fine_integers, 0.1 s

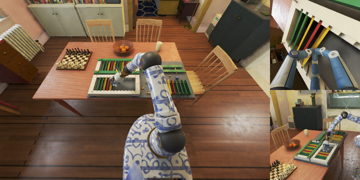R 550 358 55, -1 66 -76, 0 -76 -66, 0, tips 0 -8 143, 6 4 144, -6 4 144. Base. Head 0 57. Camera 10 151 782, 54 0 -84, 0 -100 0
55017,35799,5549,-24269,-77,52,0,0,-815,14307,566,369,14388,-631,356,14401,0,0,0,-14,10015

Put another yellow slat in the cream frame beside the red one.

54922,35310,6117,-24283,-96,79,2284,0,-2115,14707,1673,961,14657,-1634,949,14678,1,9,4,-11,10003
